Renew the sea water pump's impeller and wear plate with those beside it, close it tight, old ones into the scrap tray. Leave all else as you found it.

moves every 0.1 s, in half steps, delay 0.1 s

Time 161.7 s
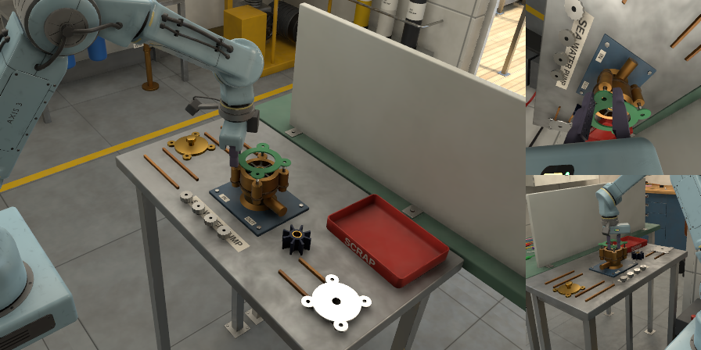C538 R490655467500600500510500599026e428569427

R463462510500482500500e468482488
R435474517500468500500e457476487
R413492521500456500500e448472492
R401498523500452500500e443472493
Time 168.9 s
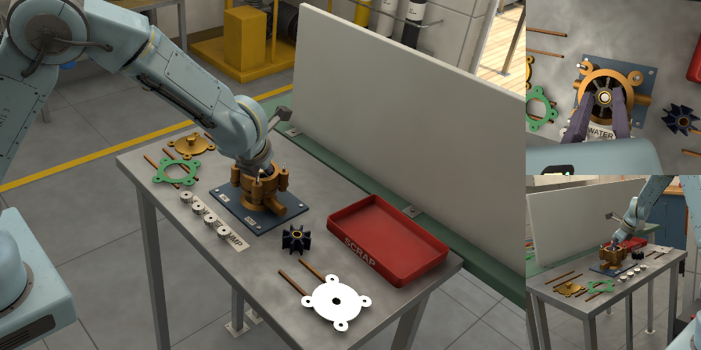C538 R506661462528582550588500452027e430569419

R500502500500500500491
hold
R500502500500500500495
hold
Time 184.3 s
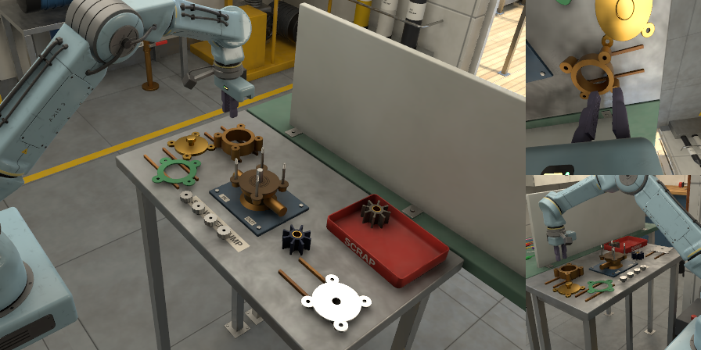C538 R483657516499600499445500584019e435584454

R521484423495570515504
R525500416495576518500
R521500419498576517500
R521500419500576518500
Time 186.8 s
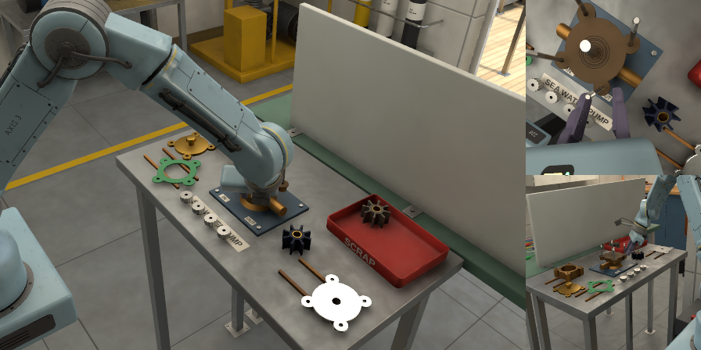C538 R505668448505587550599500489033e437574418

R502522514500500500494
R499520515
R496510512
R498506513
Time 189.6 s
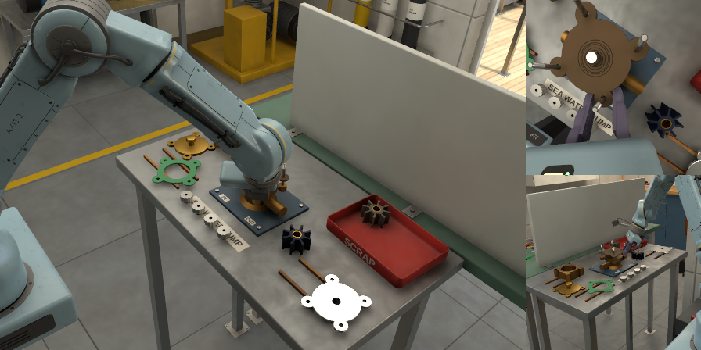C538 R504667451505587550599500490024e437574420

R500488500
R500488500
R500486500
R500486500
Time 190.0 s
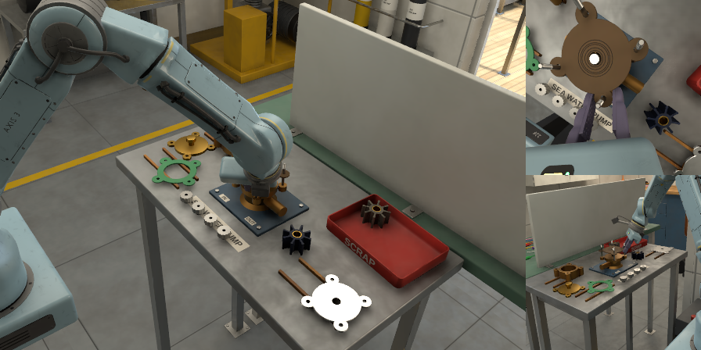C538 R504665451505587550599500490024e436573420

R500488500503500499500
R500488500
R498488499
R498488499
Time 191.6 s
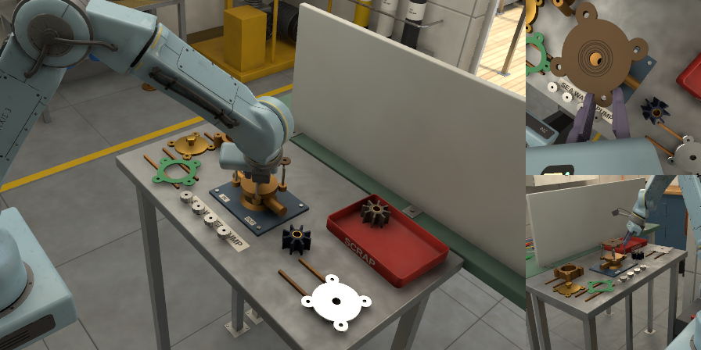C538 R505656451506586550599500488024e431570419

R540470487502542501500e492494503
R563490478502562501500e502502510
R572500474500574500500e506506523
R572500474500576500500
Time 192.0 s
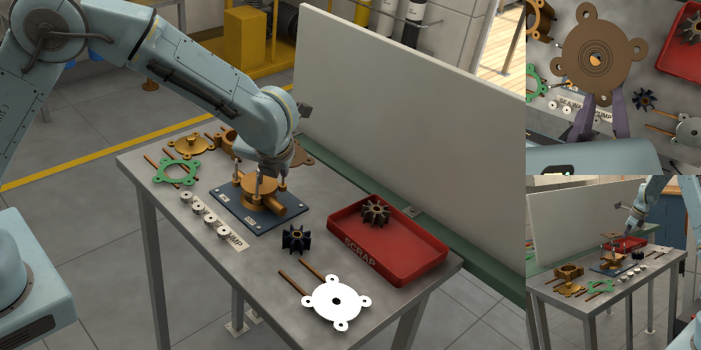C538 R517652447526587543585500447024e431570422

R573498472501576498500
R574500468501578498500
R571500471501578498500
R572500469500576500500
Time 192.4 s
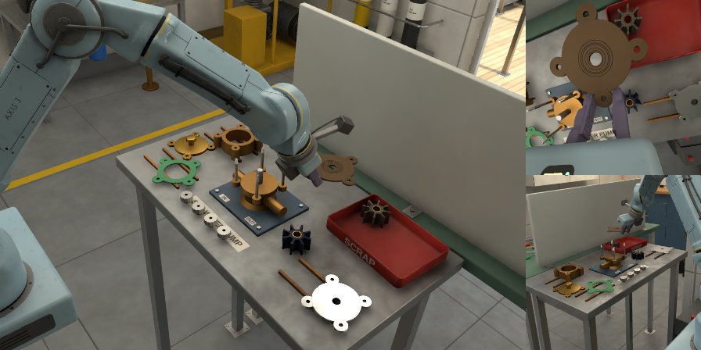C538 R533652440545586522542501409024e435575434

R572498469498576499500
R570502468498576499500
R569520470499570497500
R569544470499562497500
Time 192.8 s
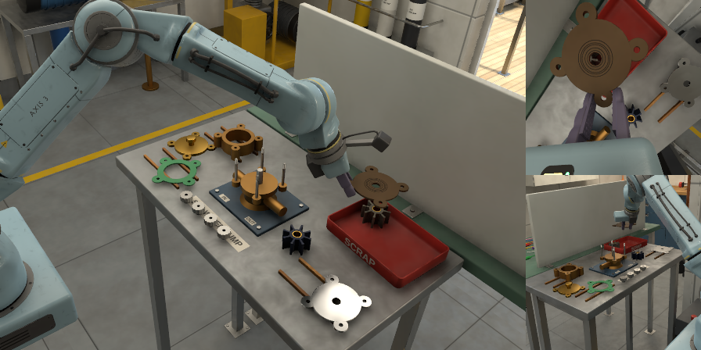C538 R548654433550587493486500401024e445591451

R557572475498536499500e561600535
R543586482498514499500e552594526
R531576487e534574517
R520552492e521552511
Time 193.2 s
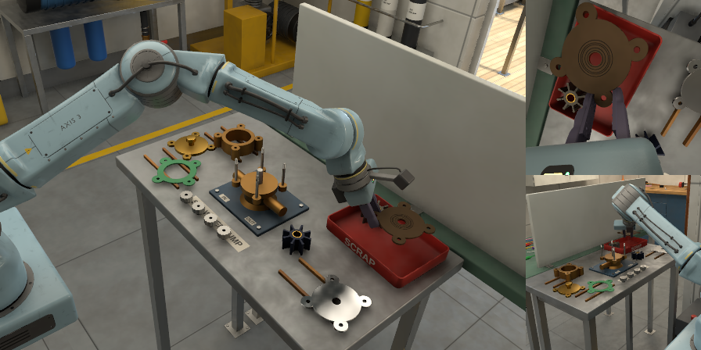C538 R558670429548587485469500405024e456611456

R510526494501500498500
hold
hold
hold
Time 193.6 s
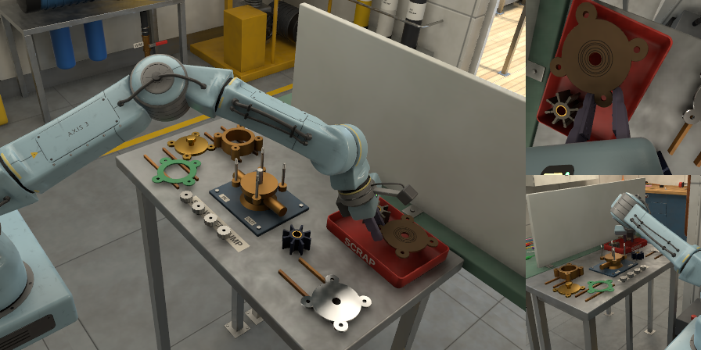C538 R560673429548586485469500405024e457614457

hold
R497512501502500510500
R497526501505500521500
R500528500506500519500
R498522499504500513500
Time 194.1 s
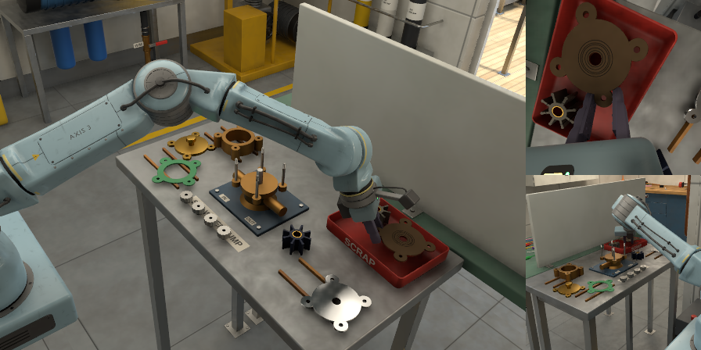C538 R559677429539591487469500405024e461618453

R498516499
R500514500501500503500
R499508502
hold
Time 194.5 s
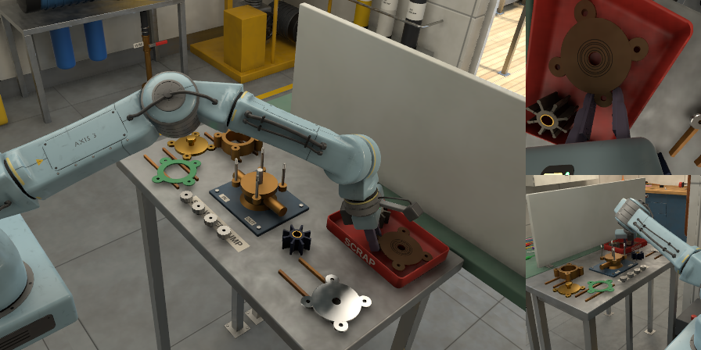C538 R559681429535593488469500405024e463620452

hold
R500502500500500500512
hold
hold
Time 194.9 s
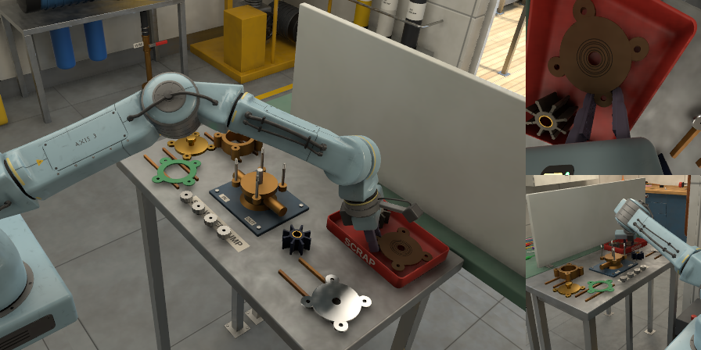C538 R559681429535593489469500405032e463620452

hold
hold
hold
R496480498
R490458493
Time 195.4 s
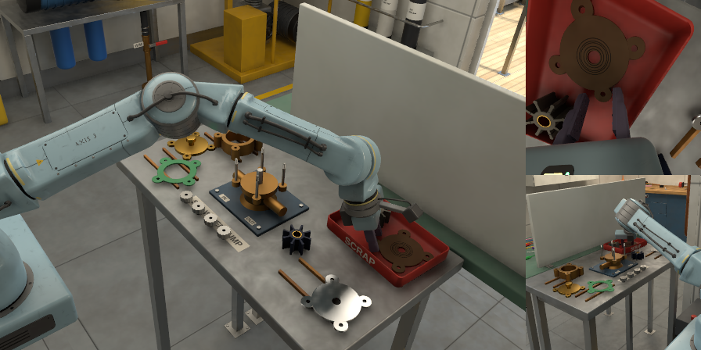C538 R559680429535593489469500405036e462619452

R475440474501494503500
R459444457500488504497
R445462441502484505500
R434486431502480505500
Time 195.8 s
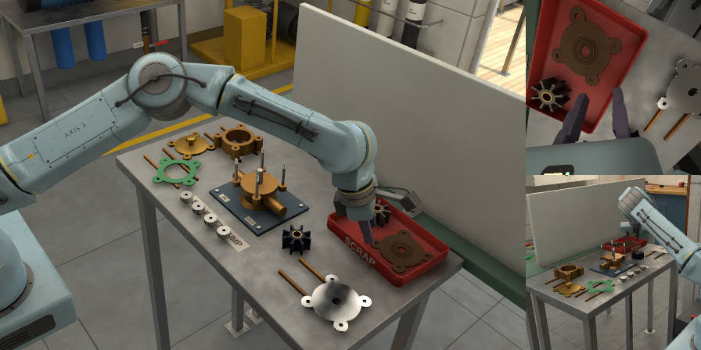C538 R550668420533594492477500403033e457606449

R433500425501480507500
R429502423501480507500
R429500423501480507500
R431502424501480507500
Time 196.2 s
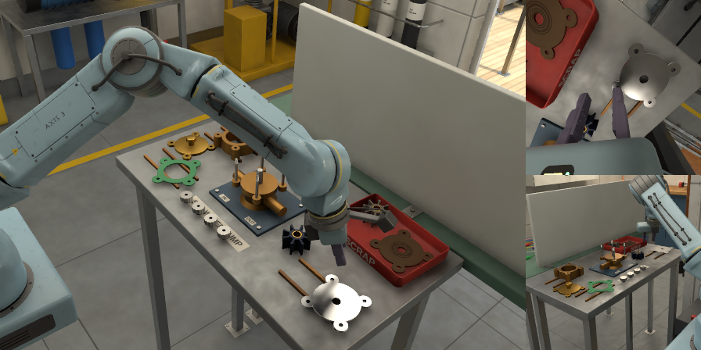C538 R535669403530595498493500400033e451592439

R434512431499480506500
R442522437499482506500
R464532461500490504500
R486538484
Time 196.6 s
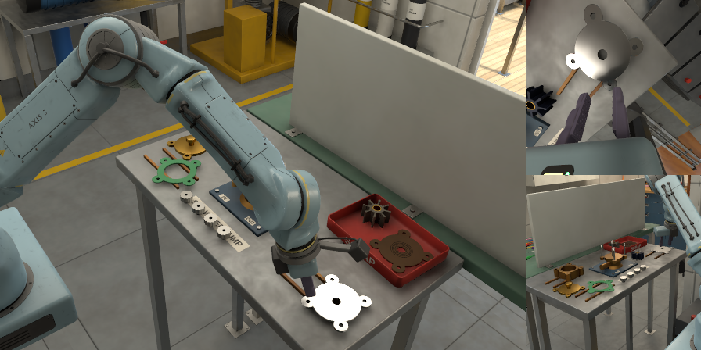C538 R523673390526596501505500400033e449587430

R496526498
R500508500500500500500
hold
hold
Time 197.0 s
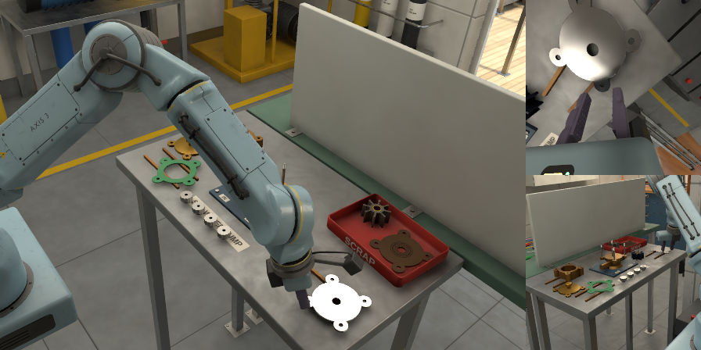C538 R522676390526597501505500400033e450588430

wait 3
R508508502
R517514502500502500497
R516518504
R508516502500502500496
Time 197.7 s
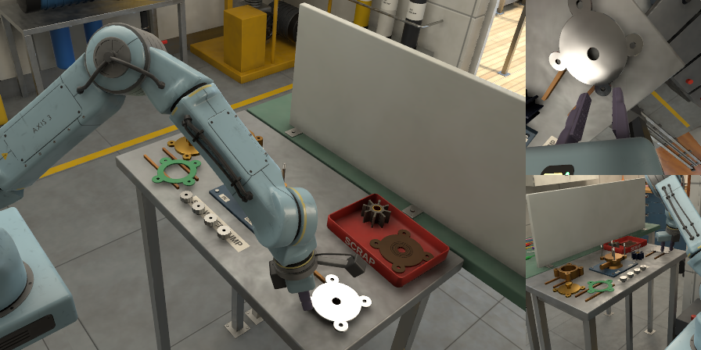C538 R525678390526597501505500400030e452590430

R504510502
R503504504
R501500503500500500490
R501502503
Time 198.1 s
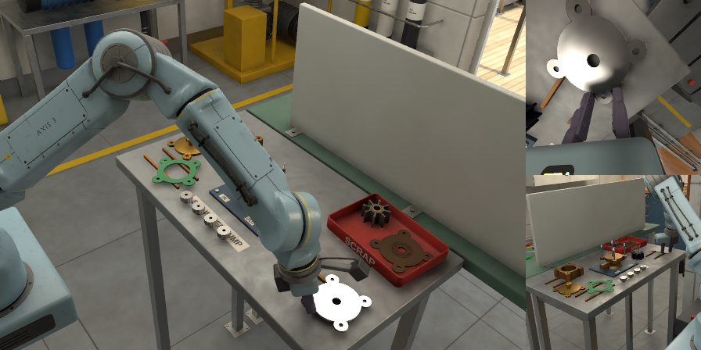C538 R525680391526597501504500400026e453591430

hold
hold
hold
R500502500500500500490
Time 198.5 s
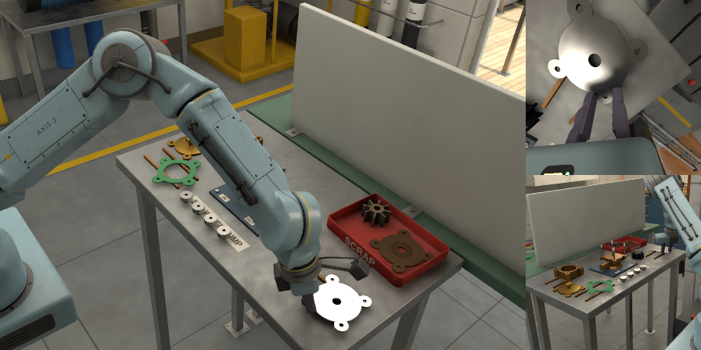C538 R525680391526597501504500400024e453591430

hold
hold
R500502496500488500500
R501500489500476500500
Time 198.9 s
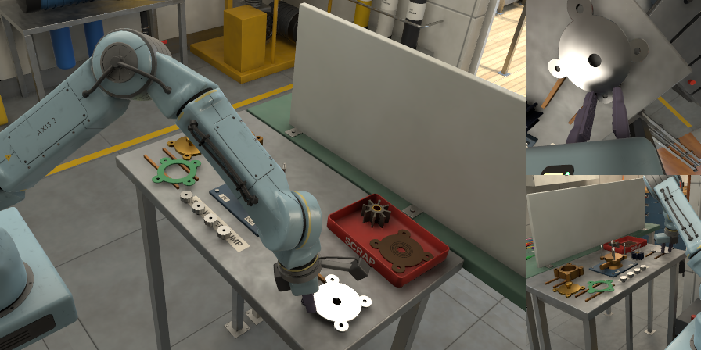C538 R525680391526597501505500400024e453591429

R502500483500464500500
R503500481500458500500
R504500484500466500500
R504500488500476500500
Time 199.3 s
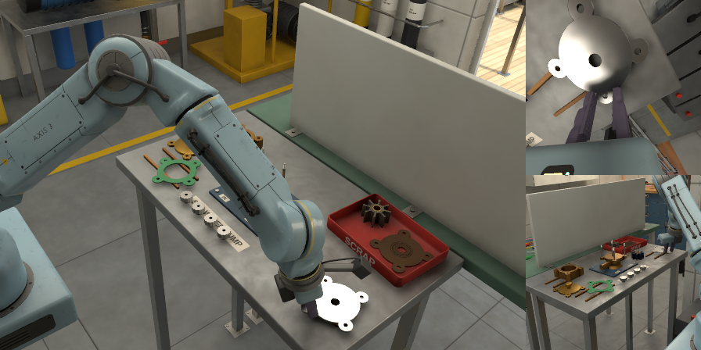C538 R526680387525597508532500405024e454590420

R503500495500488500500
R499500497500496500510
R500500500500500500507
hold
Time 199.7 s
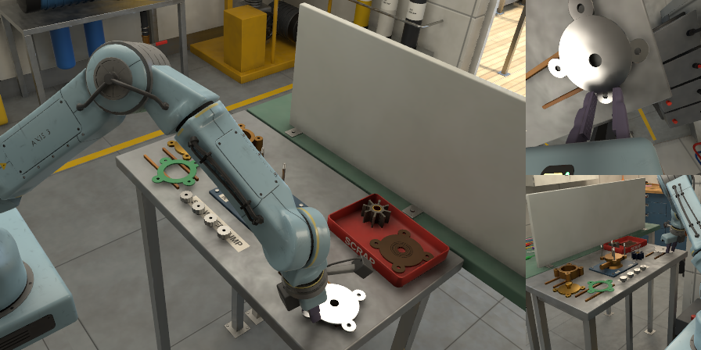C538 R526680386524597510540500408030e454590419

hold
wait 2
R496502495
R493504492500502500497
R496508495
